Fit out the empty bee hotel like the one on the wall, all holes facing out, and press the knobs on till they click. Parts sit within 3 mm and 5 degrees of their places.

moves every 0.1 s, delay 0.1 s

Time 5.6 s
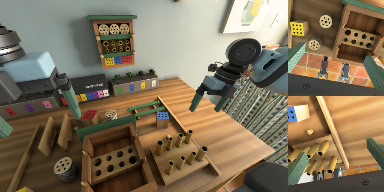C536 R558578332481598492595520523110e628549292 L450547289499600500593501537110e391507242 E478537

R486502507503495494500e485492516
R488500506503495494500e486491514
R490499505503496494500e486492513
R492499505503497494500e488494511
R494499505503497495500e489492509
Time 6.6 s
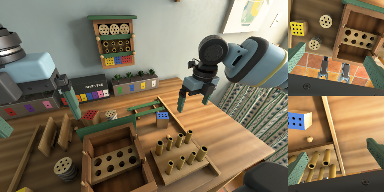C536 R549578336500600500594500535110e616542304 L450547289499600500593501537110e391507242 E478537

hold
L490507511500500500460
L479514524500500500460
L471520533500500500460
L468522536500501500460
L468522536500501500460
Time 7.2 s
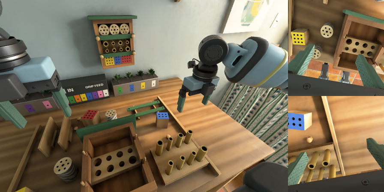C536 R549578337500600500594500535110e616542304 L443552298499600500593501537072e390512244 E478537

L468523536501500500467
L468525536501500500500e502515510
L469528535e504515511
L472533532e505517513
R500499500 L476537528
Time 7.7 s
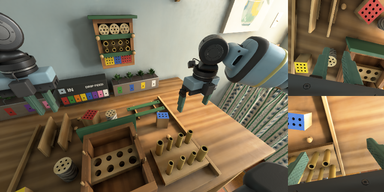C536 R549577336500600500594500535110e616542304 L426565317500600499593500536024e390521250 E478537

L481542523
L485544517
L492540510
L497532504
L500518501
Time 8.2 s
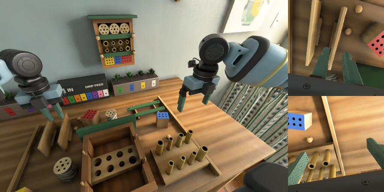C536 R549577336500600500594500535110e616542304 L417586328500600499593500536024e391533255 E478537

L500506500500501500500
hold
L500499500500500500500
hold
hold
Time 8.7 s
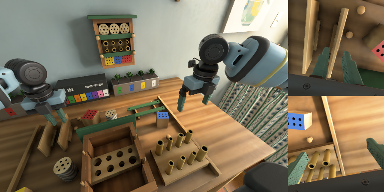C536 R549577336500600500594500535110e616542304 L417591328500600500594500535024e391535255 E478537

E509506
E532524
E560546
E578560
E575557
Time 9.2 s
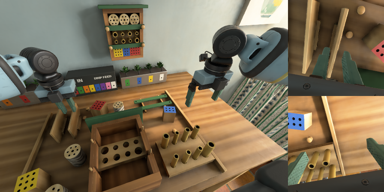C541 R560575331500600500597500525110e623540292 L428589337500600500597500525024e394533267 E484541

E552539
hold
hold
hold
hold
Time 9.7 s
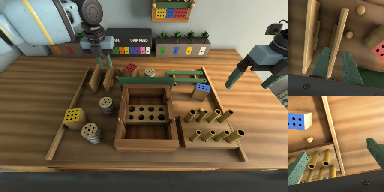C553 R585571314500600500600500499110e635536259 L459585355500600500600500498024e408529296 E500553

hold
hold
L500506500e500500500
L500512499e499503500
L500517499e500505501
L500520500
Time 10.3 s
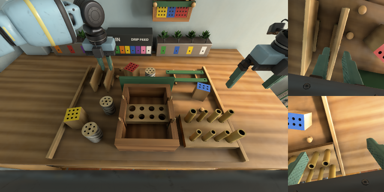C553 R585571314500600500600500498110e635536259 L459588354500600500600500498024e408530296 E500553

L500518500
L500515500
L500508500
hold
L500500500
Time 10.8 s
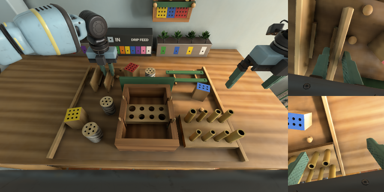C553 R585572314500600500600500498110e635536259 L459596355500600500600500498024e408534297 E500553

hold
L500500500500500501476
hold
hold
hold
L500497500
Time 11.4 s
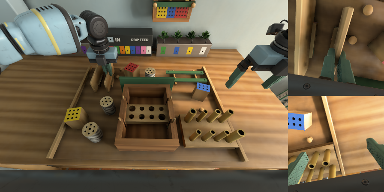C553 R585572314500600500600500498110e635536259 L459596355499600500600501498007e409534297 E500553

L500485500
L501471500500501499500
L504458497500503499500
Re501500500 L507451493500507500500e502475497
L515451486500515501500e505473496
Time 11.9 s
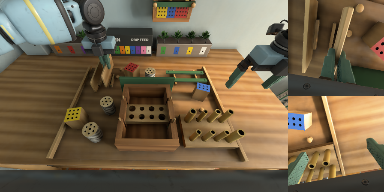C553 R585572314500600500600500498110e635536259 L460582354500600500600500495007e408529296 E500553

L523459478500523500500e506477497
L528471474500528500500e507485499
L529481471500530500500e506492500
L531487471499531500500e507494500
L531489470499532500500e511494502
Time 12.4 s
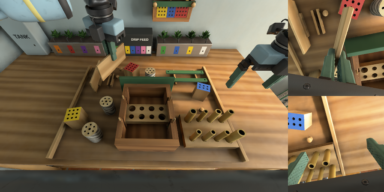C553 R585571314500600500600500498110e635536259 L473565341499600500587501450007e411519295 E500553

L531489470500531500500e512494502
L532490470500531500500e514494502
L531490471500531500500
L531490470500532500500
L531492470499531500500
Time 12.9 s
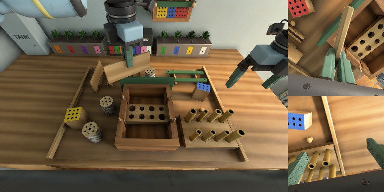C553 R585572314500600500600500498110e635536259 L490560325499600501544501410007e418516296 E500553

L530497472499530500500
L525512477500526500500e515505504
L518527483500519500500e510512505
L510530490500510499500e506514505
L504524496500504499500e499511503
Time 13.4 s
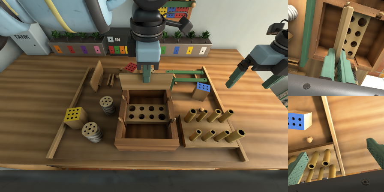C553 R585571314500600500600500498110e635536259 L502565312499600500499500400007e427517298 E500553

L500513500
hold
hold
L500499500
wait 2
L500505500
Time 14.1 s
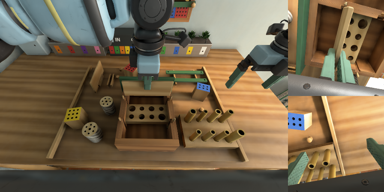C553 R585572314500600500600500498110e635536259 L503570312500600500498500400007e427521299 E500553

L500510500
L500512500
L500511500
L500510499
L500510500
